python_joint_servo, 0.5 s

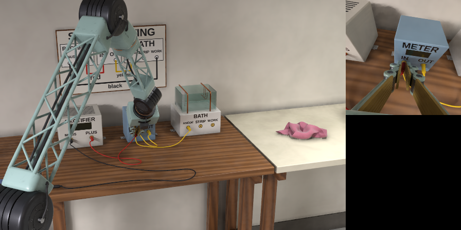R joints 8 44 102 -80 -28 -130, 1011 16 67, 62 37 -69, 52 -86 0, 11. Torso joints 23. Base. Camera -990 -698 948, 90 25 -35, 26 -97 0
arm.servo_j([0.141, 0.766, 1.788, -1.402, -0.481, -2.275])
arm.gripper.move(0.011)
torso.move(0.023)
base.move(0.000, 0.000, 0.000)

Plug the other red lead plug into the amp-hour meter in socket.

arm.servo_j([0.135, 0.774, 1.775, -1.385, -0.480, -2.283])
arm.gripper.move(0.000)
